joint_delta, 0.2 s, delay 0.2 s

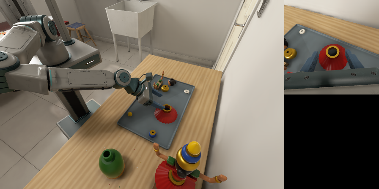R joints 41 85 68 110 42 -28 60, 653 181 110, 57 52 -63, 67 -74 0, 69. Torso joints 574. Base. Camera 870 -194 596, -46 52 -72, 76 64 -2

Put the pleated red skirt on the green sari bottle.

R461542484438478513495501 B500500500
